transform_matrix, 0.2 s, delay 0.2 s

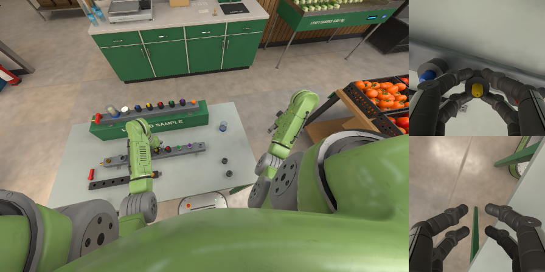R 403 -477 971, 0 0 -100, -42 91 0, 22, tips 18 -19 146, 18 19 147, -18 19 146, -18 -19 146. L 440 210 898, 0 0 -100, 26 -97 0, 10, tips 19 13 145, 18 -13 146, -18 -12 145, -18 13 146. Base. Head -10 62. Camera 96 -13 1643, 46 -8 -88, -18 -98 0
right matrix: -0.905 -0.425 -0.001 0.403 -0.425 0.905 0.002 -0.477 0.000 0.003 -1.000 0.971; gripper: 0.022; thumb: 0.018 -0.019 0.146; index: 0.018 0.019 0.147; middle: -0.018 0.019 0.146; ring: -0.018 -0.019 0.146
left matrix: 0.966 0.260 0.003 0.440 0.260 -0.966 -0.001 0.210 0.003 0.002 -1.000 0.898; gripper: 0.010; thumb: 0.019 0.013 0.145; index: 0.018 -0.013 0.146; middle: -0.018 -0.012 0.145; ring: -0.018 0.013 0.146
base: 0.000 0.000 0.000
head: -0.179 1.079

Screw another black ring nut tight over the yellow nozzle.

right matrix: -0.905 -0.425 -0.002 0.404 -0.425 0.905 0.003 -0.477 0.000 0.003 -1.000 0.971; middle: -0.018 0.020 0.147; ring: -0.018 -0.019 0.147
left matrix: 0.855 -0.518 -0.001 0.441 -0.518 -0.855 0.001 0.210 -0.002 -0.001 -1.000 0.899; gripper: 0.000; thumb: 0.019 0.006 0.143; index: 0.018 0.000 0.140; middle: -0.018 -0.001 0.140; ring: -0.018 0.000 0.140
head: -0.181 1.078
